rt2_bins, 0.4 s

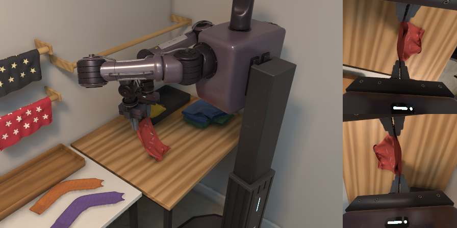R 432 130 972, -5 3 -100, 91 41 -4, 3. L 384 234 970, -3 -11 -99, -91 -41 7, 2. Base. Camera -626 895 1822, 63 -55 -54, -64 -77 3

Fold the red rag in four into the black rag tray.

0 128 128 159 128 128 128 255 128 128 159 128 128 128 255 128 128 128
